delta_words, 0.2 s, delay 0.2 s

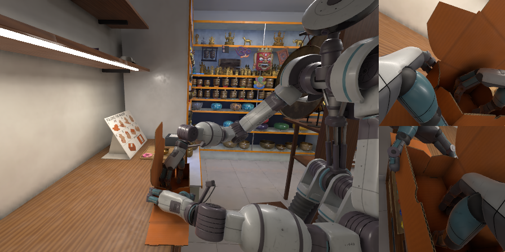R -62 453 776, 0 100 0, -65 0 -76, 48, tips 20 23 153, 29 92 154, 6 91 154. L -57 425 649, -6 37 93, 100 9 3, 119, tips 19 21 147, 30 -140 144, 7 -137 150. Base. Camera 1316, 1 22 98, 100 -3 0

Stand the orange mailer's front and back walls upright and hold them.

R right 18 up 57 ccw 1 open 1t501499500i500500500m499502500 L left 1 down 1 cw 1 tipright 1t498485504i501507503m499513503 B500500500
